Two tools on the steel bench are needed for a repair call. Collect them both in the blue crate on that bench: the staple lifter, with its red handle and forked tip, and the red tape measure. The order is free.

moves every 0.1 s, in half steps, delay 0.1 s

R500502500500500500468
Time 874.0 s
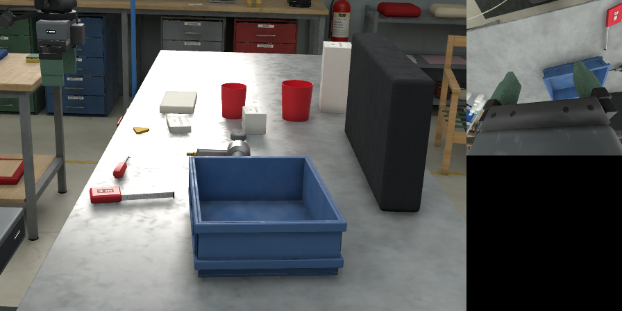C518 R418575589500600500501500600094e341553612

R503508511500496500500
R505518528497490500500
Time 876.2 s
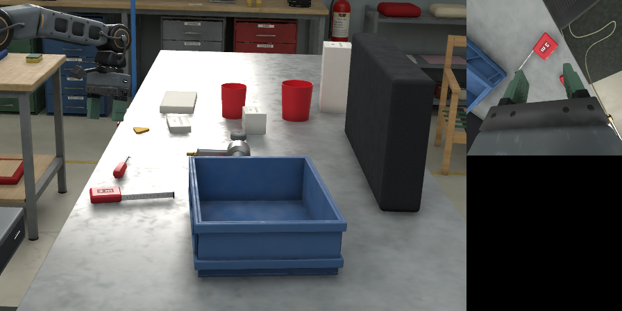C518 R423623683493595470409506541062e368561635

R507560588494472508500
R507562585496472507500
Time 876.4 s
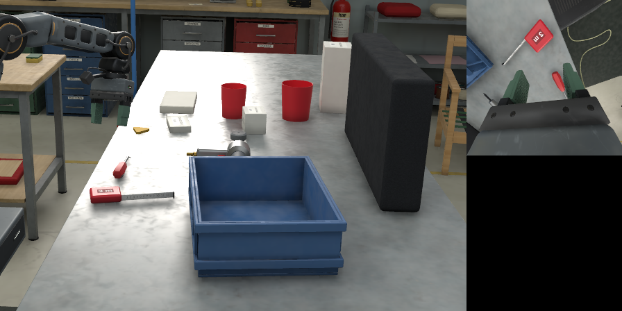C518 R423629693493594467405504530062e373566643

R507562582496472507500
R507560574494474506500
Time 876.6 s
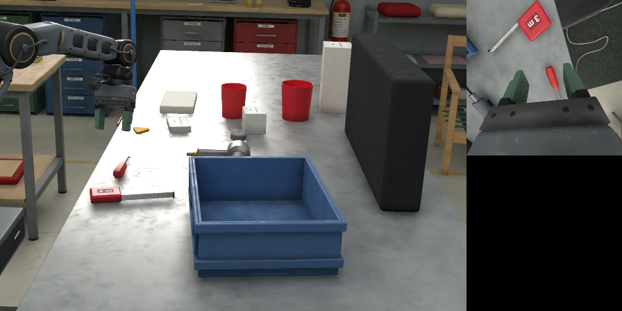C518 R424636703495593465402502520062e376572652

R508554560494480503500
R506542544497486500500
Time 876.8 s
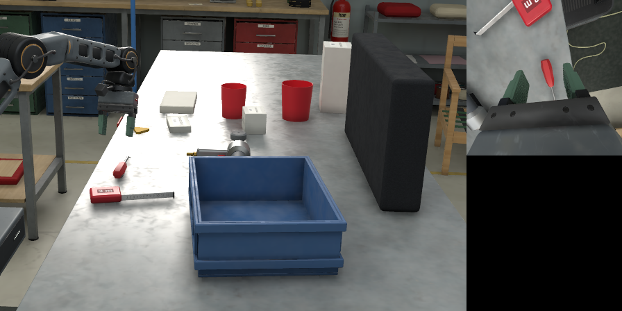C518 R424642711496592462401500511062e379580659

R504526524500490500500
hold
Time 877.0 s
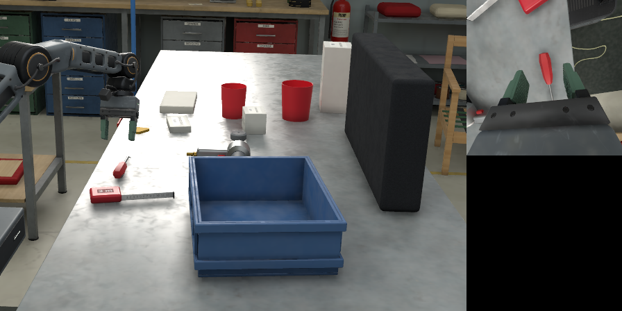C518 R425645715498592461400500506062e380586664

hold
hold
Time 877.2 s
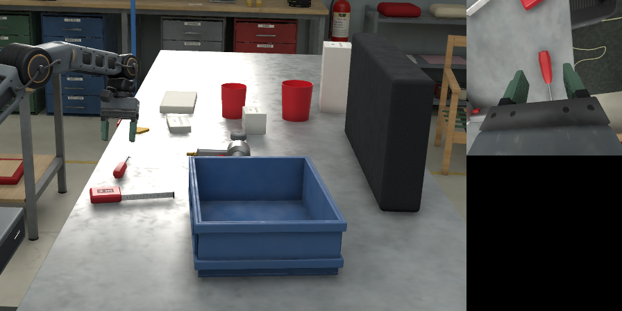C518 R425646715498592461400500505062e380587665

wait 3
R501504499
hold
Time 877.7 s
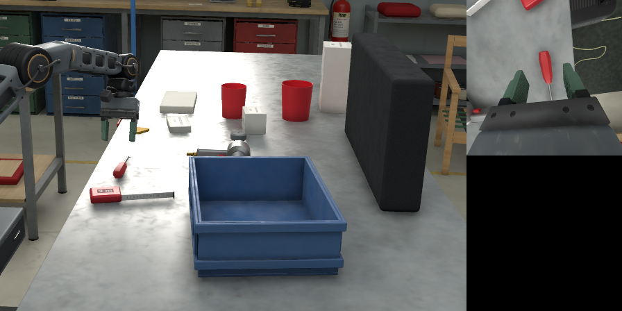C518 R425646715498592461400500505062e380587665

R500502500
hold
R500506500
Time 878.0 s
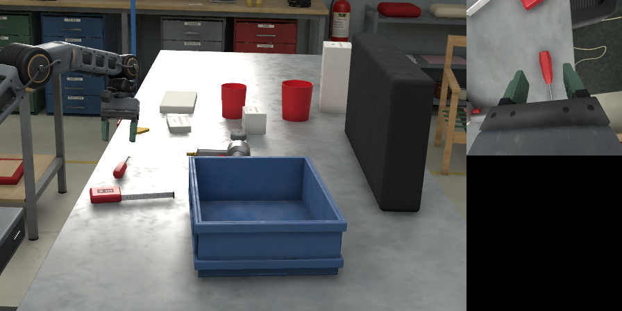C518 R425646715498592461400500505062e381587665

R501520504
R504538507
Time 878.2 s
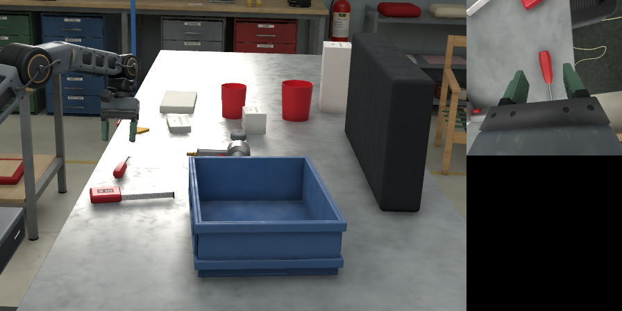C518 R425646715498592461400500505062e381587665

R504556507501500501500
R504566504
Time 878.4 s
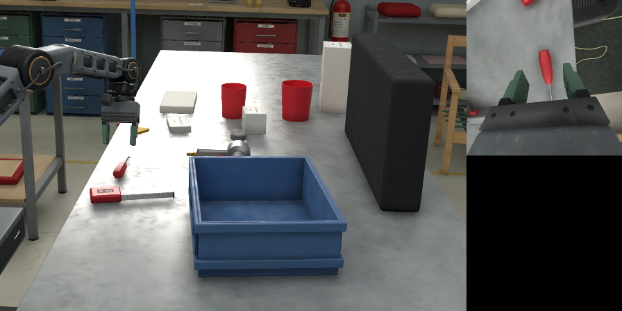C518 R425650716498592461400500505062e381589666

R501562499
R500554494
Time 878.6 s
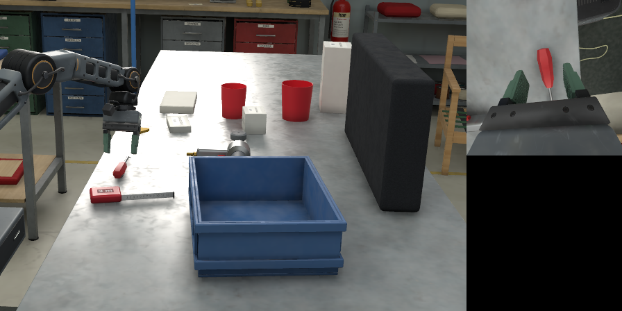C518 R426657717498592461400500505062e382591667

R500542494
R500528494
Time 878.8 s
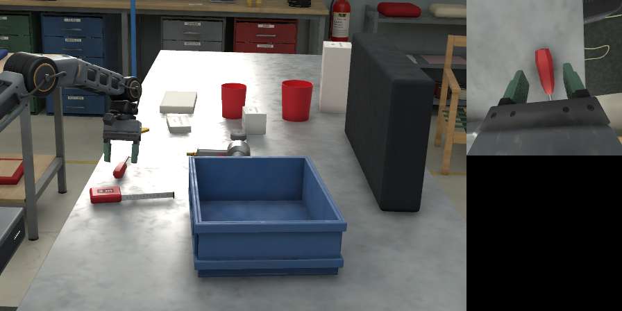C518 R426663716498592461400500505062e383593668

R500514497
hold
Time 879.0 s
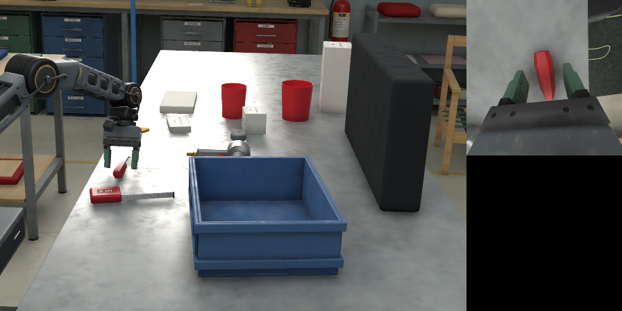C518 R426666716498592461400500505062e383594668

hold
R500502500500500500460
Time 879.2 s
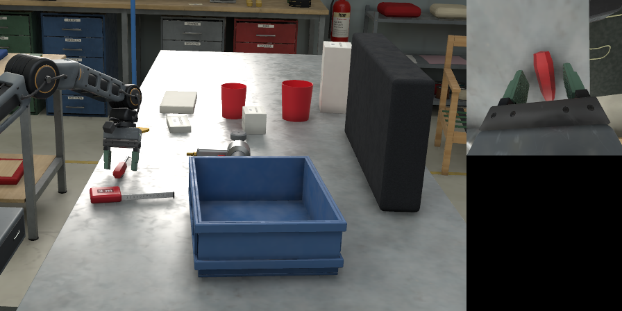C518 R426667716498592462400500505062e383594668

R500502500500500500460
R500502500500500500460
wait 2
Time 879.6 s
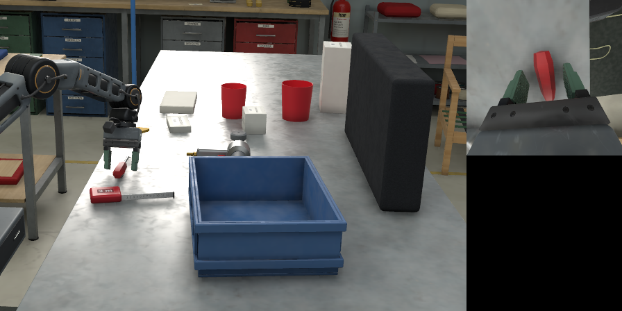C518 R426667716498592462400500505062e383594668

R500502500500500500460
R500502500500500500460
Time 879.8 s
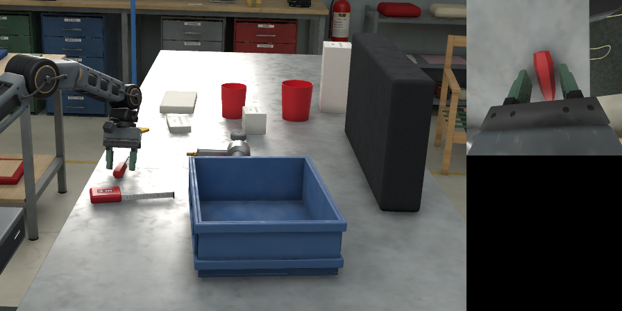C518 R426667716498592462400500505046e383594668

R500502500500500500463
hold
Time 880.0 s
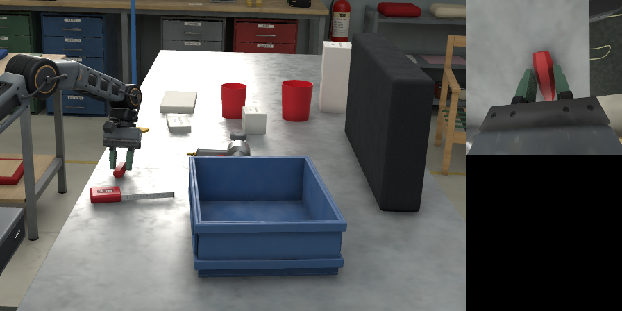C518 R426667716498592462400500505030e383594668

hold
hold
R500490500
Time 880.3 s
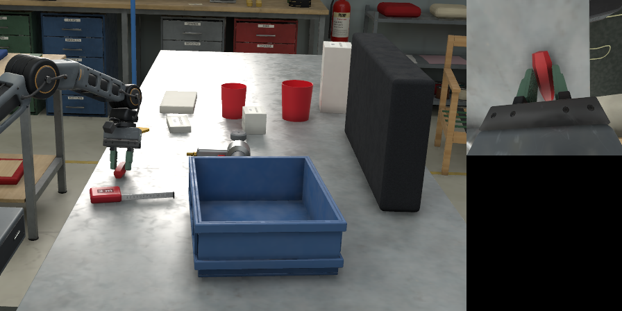C518 R426667716498592462400500505029e383594668

R500470500
R500444500
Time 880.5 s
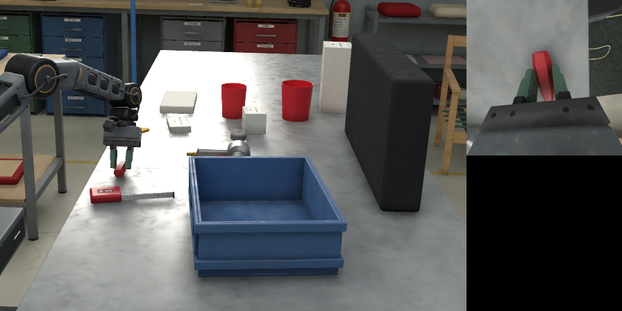C518 R426665716498592461400500505029e383593668

R499424499
R503412494
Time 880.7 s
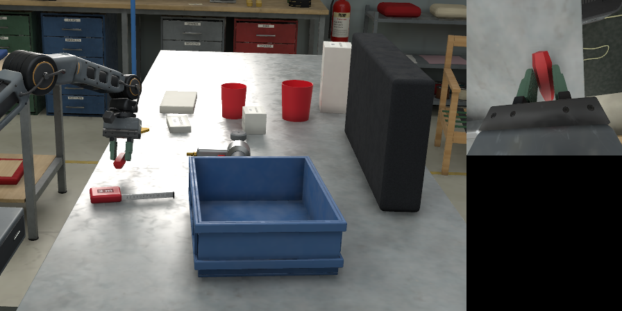C518 R426658716498592462400500505029e382591667

R507406487
R519412473500496500500
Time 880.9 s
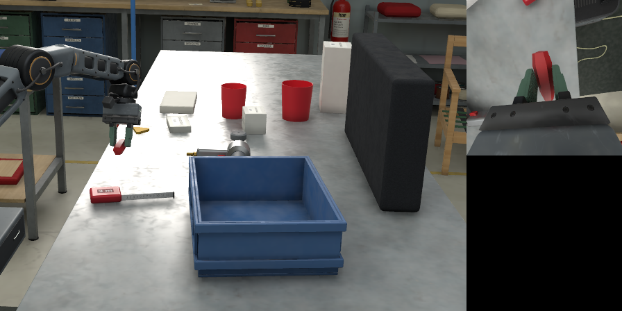C518 R426647715498592462400500505029e381588665

R532422455500492500500
R543442438500492500500
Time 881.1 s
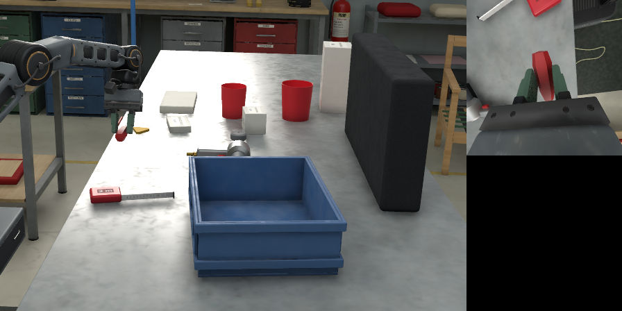C518 R429638711499592462400500502029e381585662

R550464426500490500500
R555482419499488499500
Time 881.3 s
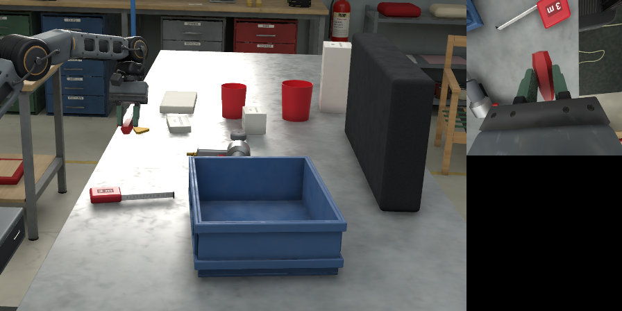C518 R434632704500593462400500499029e382581658

R556494417499488499500
R556502417500488500500
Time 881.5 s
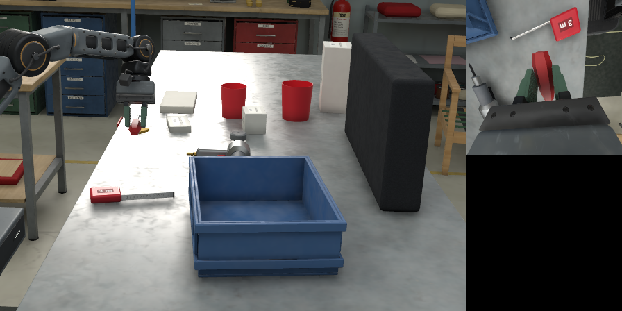C518 R440630695502592462400500494029e382577653

R559502415500486500500
R558502416500486500500
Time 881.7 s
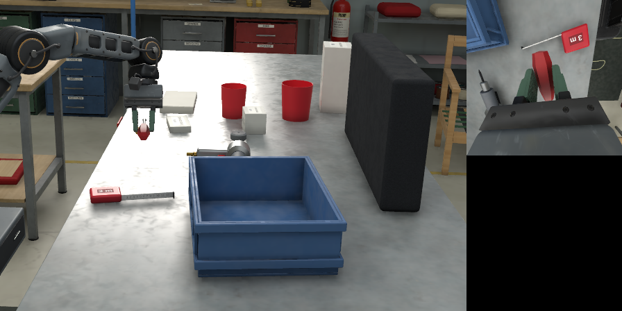C518 R447630686504592462401500490029e384574648

R558502416500488500500
R556502417499488499500
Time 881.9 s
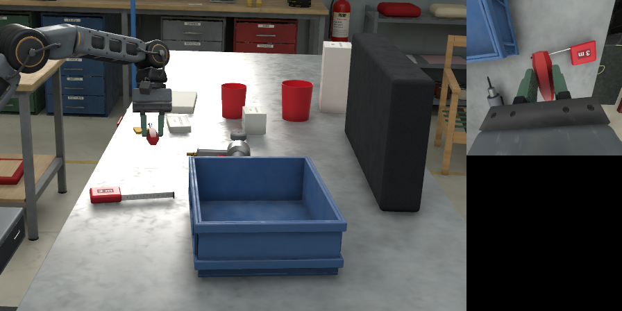C518 R453630676506593463401500484029e385573644

R556500417499488499500
R556500417500488500500
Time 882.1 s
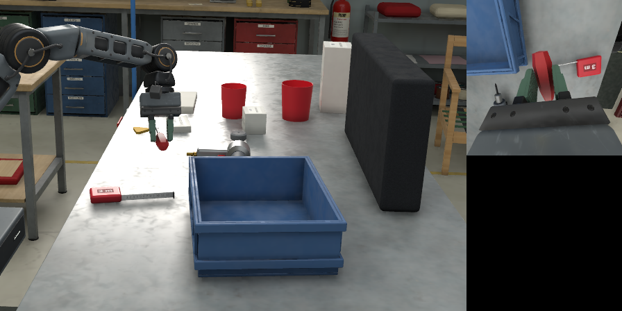C518 R460630667508592463402500480029e386572640

R558502419500488500500
R559502417500486500500
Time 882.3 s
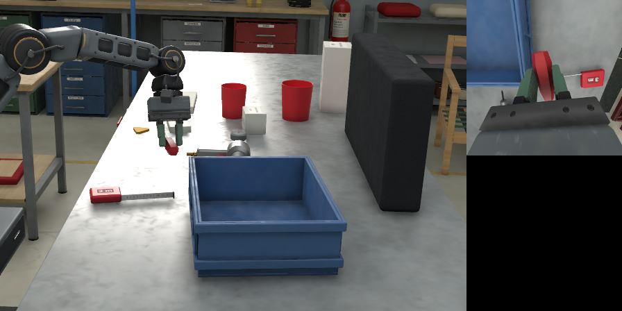C518 R466630658509593463403500475029e388571636

R558502416500486500500
R556502417499488499500
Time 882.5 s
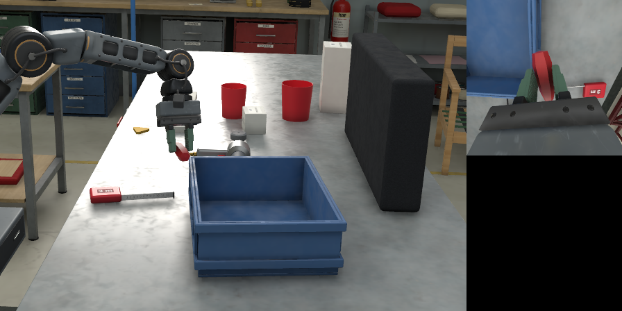C518 R473630649511593464405500470029e391572633

R558502416499488499500
R558502416500488500500
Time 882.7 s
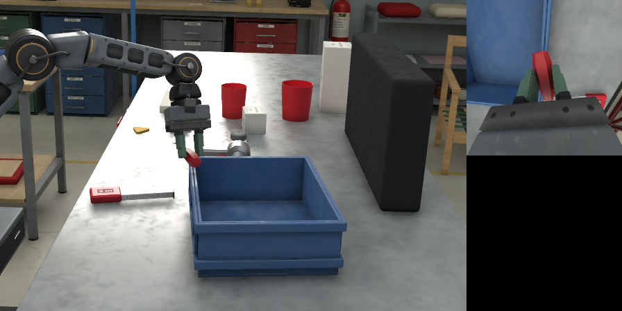C518 R479630639513592464406500466029e393573629

R556502417500488500500
R558502419500486497500
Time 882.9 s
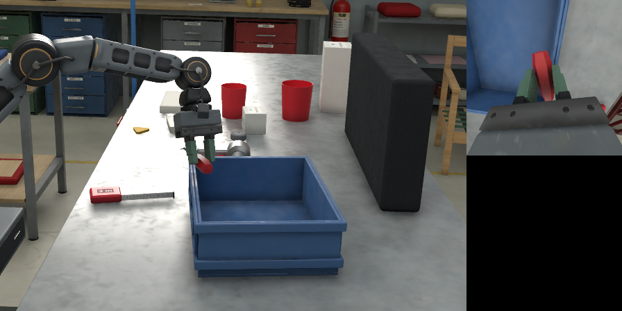C518 R486630630514593465408499461029e397575626

R558502419500486497500
R555502422500488500500
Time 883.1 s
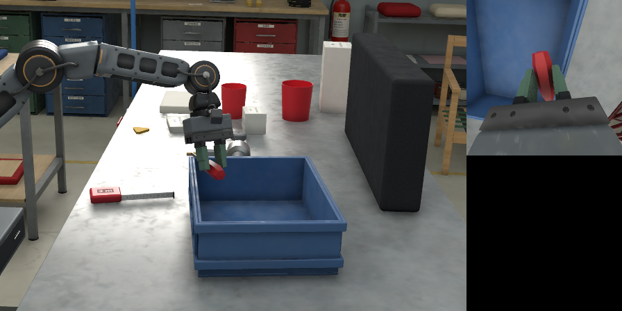C518 R492630621517592466410500456029e400577622

R552502424500490500500
R543502438500492500500
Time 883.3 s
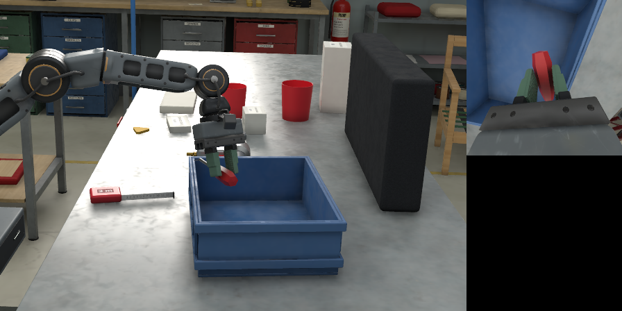C518 R499630612518593467412500452029e405581619

R530500457499492499500
R517500475
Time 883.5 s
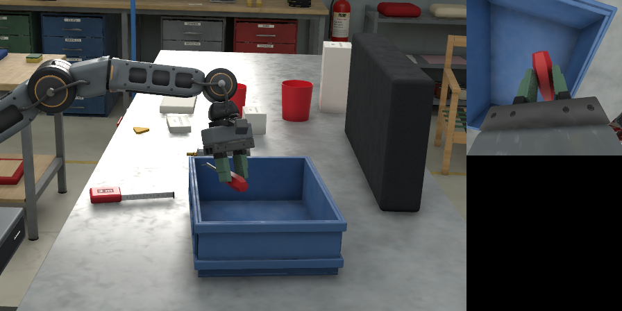C518 R503630606519593467413500450029e409586616

hold
hold
